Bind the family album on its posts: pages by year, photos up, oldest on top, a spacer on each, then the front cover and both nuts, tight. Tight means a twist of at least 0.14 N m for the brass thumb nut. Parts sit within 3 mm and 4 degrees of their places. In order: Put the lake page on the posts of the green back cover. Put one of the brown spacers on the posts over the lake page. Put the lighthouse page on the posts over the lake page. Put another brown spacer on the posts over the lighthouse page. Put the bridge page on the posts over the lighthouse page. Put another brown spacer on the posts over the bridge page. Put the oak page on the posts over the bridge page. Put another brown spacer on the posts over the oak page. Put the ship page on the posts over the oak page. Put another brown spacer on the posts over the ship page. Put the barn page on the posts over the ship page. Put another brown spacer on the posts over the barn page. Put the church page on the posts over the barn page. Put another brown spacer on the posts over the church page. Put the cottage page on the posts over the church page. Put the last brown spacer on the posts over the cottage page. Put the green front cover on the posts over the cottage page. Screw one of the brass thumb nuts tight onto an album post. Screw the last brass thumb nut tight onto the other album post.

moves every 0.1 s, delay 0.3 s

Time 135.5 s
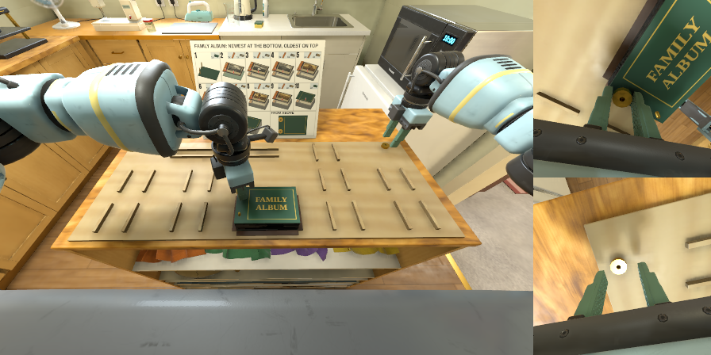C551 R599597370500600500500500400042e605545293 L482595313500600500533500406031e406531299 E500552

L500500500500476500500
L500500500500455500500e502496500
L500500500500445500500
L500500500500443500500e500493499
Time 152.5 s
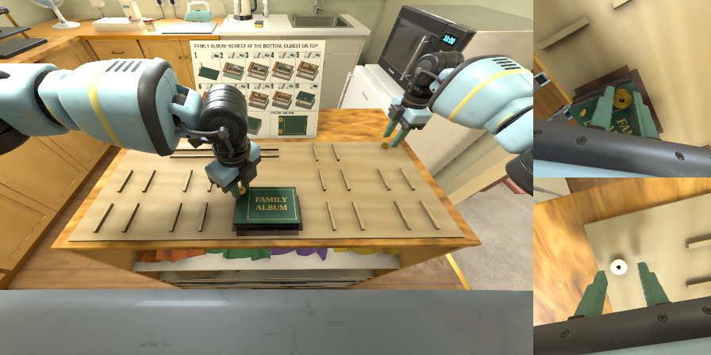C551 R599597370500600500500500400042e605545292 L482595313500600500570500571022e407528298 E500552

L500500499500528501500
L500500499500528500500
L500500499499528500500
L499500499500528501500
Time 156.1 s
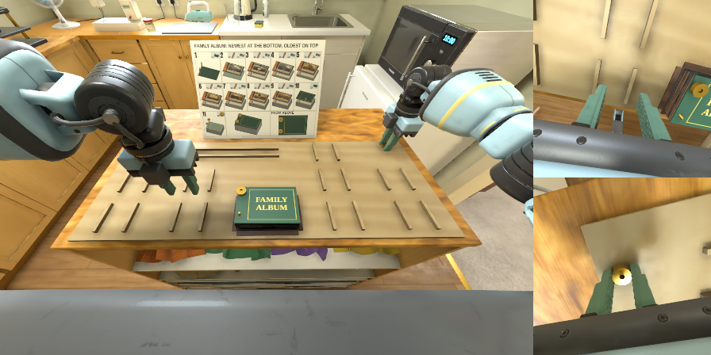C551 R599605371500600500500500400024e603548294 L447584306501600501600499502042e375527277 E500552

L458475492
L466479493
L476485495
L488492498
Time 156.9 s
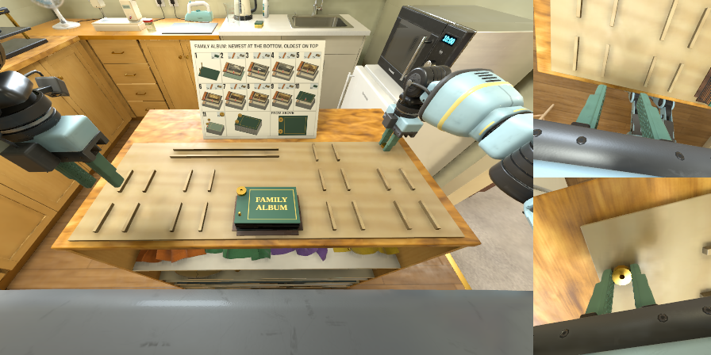C551 R599605371500600500500500400024e603548294 L421569301500600501600500502042e360528255 E500552

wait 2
R499492499
R496483497500499500500
R487479493500491500500
R477483487500482500500
R467487481500474501500
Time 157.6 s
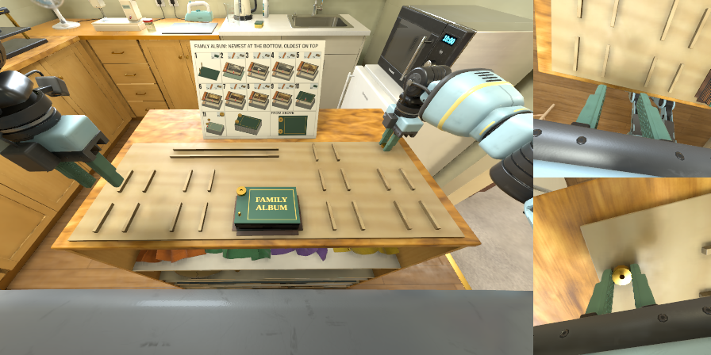C551 R598602370500600500501500400024e604547293 L422569301500600500600500502042e360527255 E500552

R459491477499469501500
R455492474499466501500
R453493473499466501500
R454493473499466501500
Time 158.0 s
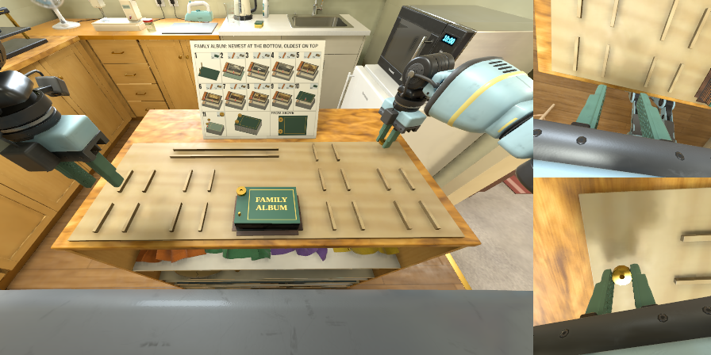C551 R588596364501600501530501405024e610545289 L422569301500600500600500502042e361527256 E500552

R454493473499466501500
R453492474499466501500
R452492474498465501500
R453493473499465501500
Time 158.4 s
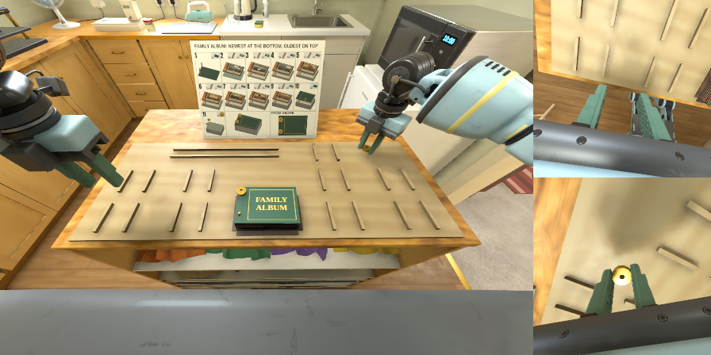C551 R565593351500600501577500436024e612545288 L422569301500600500600500502042e361527256 E500552

R454494473499466500500
R454495474499466500500
R453496474499466501500e480495512
R453497473499466501500
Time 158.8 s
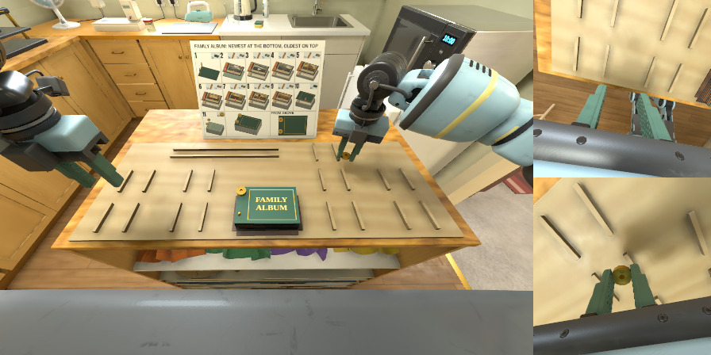C551 R548590340500600501597500477024e606544292 L422569301500600500600500502042e361527256 E500552

R453498473499466501500
R453500473499466501500
R453500473500466500500
R454500473500466500500
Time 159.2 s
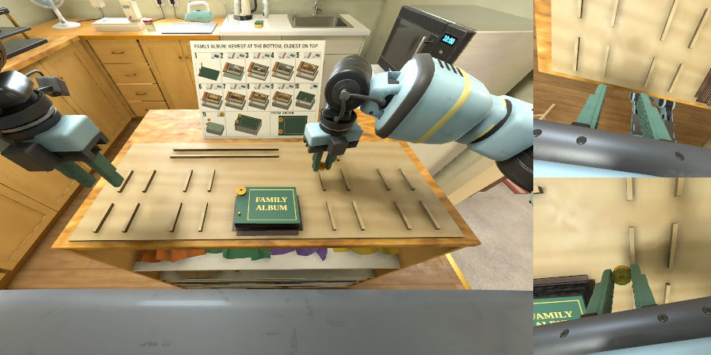C551 R525588327500600500594500534024e596543297 L422569301500600500600500502042e361528256 E500552

R453500473499466501500
R453500474499467501500
R453500474500466500500
R454500474500466500500
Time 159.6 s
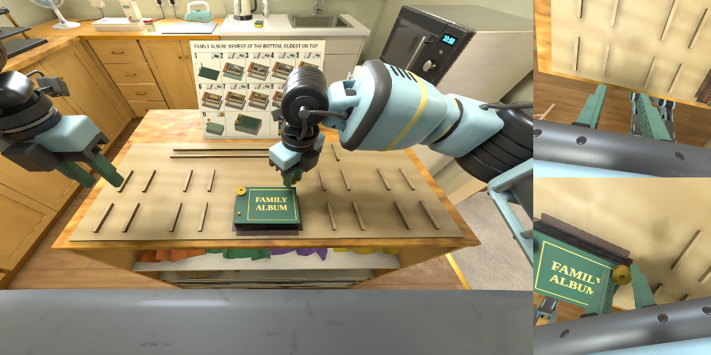C551 R505588315500600500565500576024e581543303 L422569301500600500600500502042e361528256 E500552

R455499474499468501500
R463499479499476501500
R474500485500486500500
R486500492500494500500
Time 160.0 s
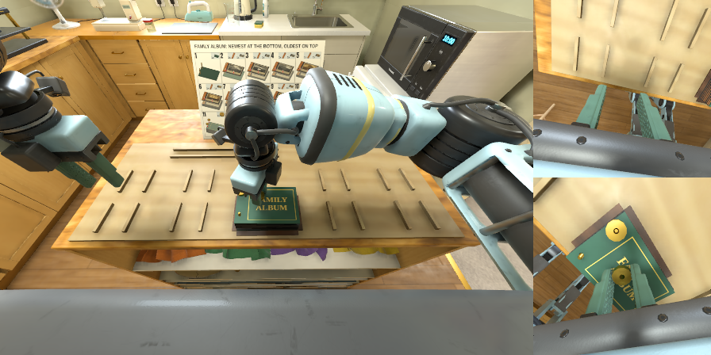C551 R485588303500600500520500598024e562543305 L422569301500600500600500502042e361528256 E500552

hold
R500500500
hold
R501500500
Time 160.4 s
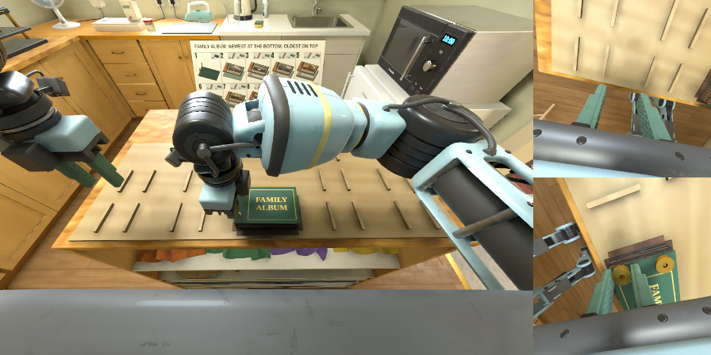C551 R478588299500600500507500600024e555543305 L422569301500600500600500502042e361528256 E500552

R506502499
R510505499
R508506499
R503505499
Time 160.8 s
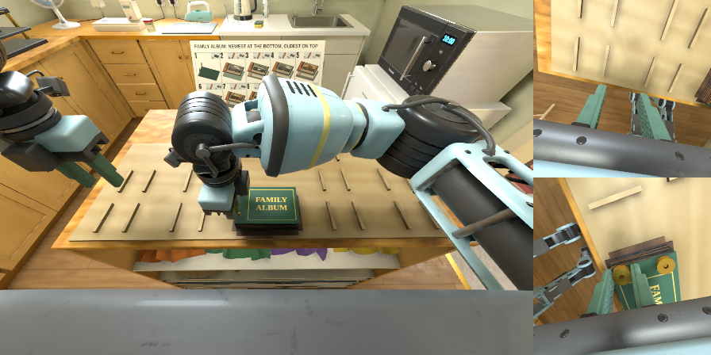C551 R478588298499600500507500600024e556543305 L422569301500600500600500502042e361528256 E500552

R500505500
R500505500
hold
hold
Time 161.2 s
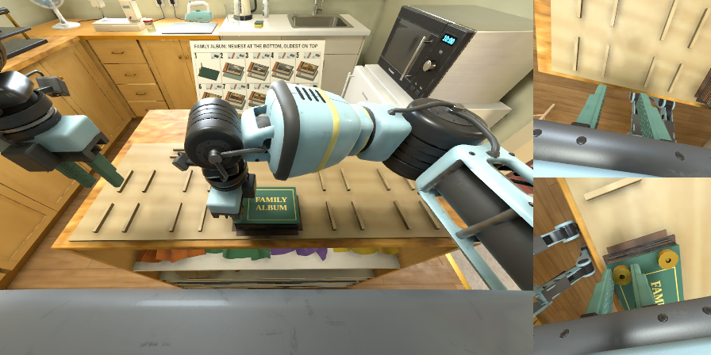C551 R481591298499600500508500600024e558545305 L422569301500600500600500502042e360528256 E500552

hold
hold
R499499500500500500490
R499500500
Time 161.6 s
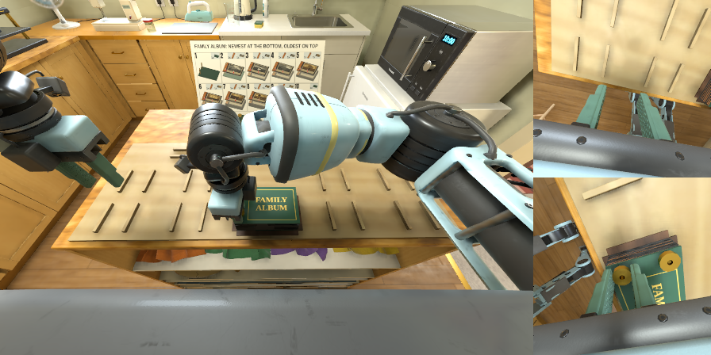C551 R481592298500600500508500600023e558545305 L422569301500600500600500502042e360528256 E500552

R500502500
R500503500501508500500
R500503500501530500500
R499503500501549500500
R499503500501557500500e498499500
R499503500501558500500
R500503500501558500500
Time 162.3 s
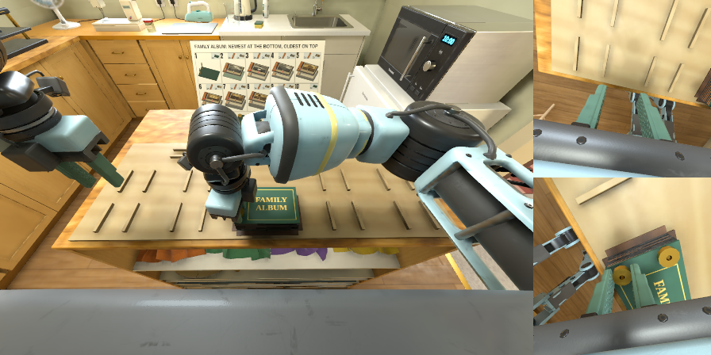C551 R481592298499600500536500593023e558546305 L422569301500600500600500502042e360528256 E500552

R499503500502557499500
R499503500502558499500
R499503500502560500500
R499503500501561500500
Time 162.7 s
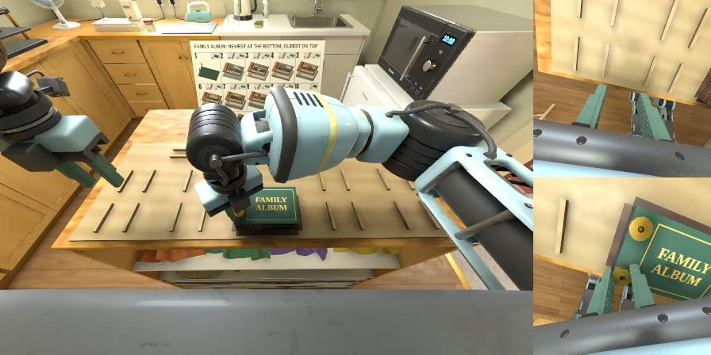C551 R480592298500600500594500535022e557545305 L422569301500600500600500502042e360528256 E500552

R499503500501560500500
R499503500502561500500
R499503500502561500500
R499503501502559500500
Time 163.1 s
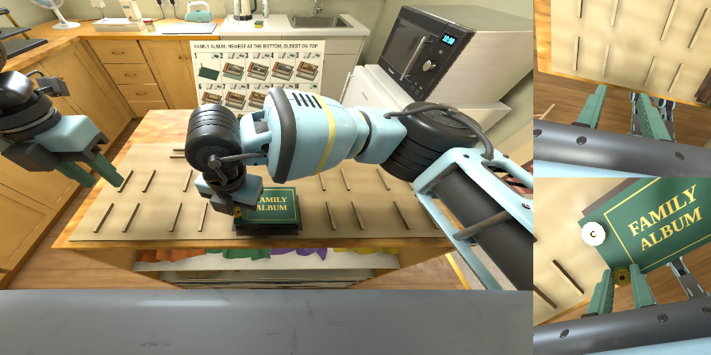C551 R480592298500600500580499440022e557546305 L422569301500600500600500502042e360528256 E500552

R499503501502558500500
R499503501502558500500
R499503501502558500500e501500500
R499503501502558500500
